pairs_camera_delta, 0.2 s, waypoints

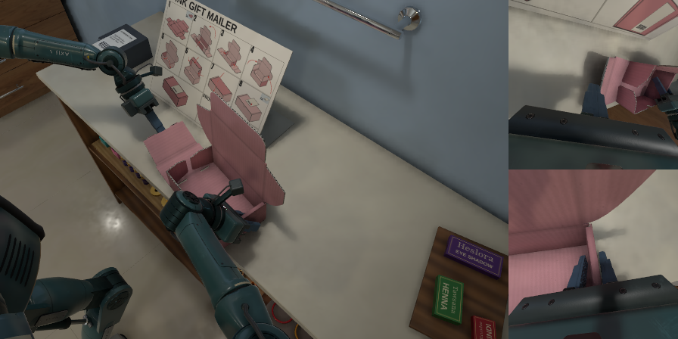R -10 119 834, 59 20 78, 62 51 -60, 23. L -244 -100 977, 45 76 46, 51 20 -84, 0. Base. Camera 771, 0 -59 -80

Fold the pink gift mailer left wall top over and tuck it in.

R: position x=+1 y=+2 z=+3 rotation rx=+0.3 ry=+0.5 rz=-0.1 | L: position x=+12 y=+6 z=-17 rotation rx=+1.0 ry=-0.1 rz=+0.7 | base forward=+0 left=+0 turn_left=+0.0
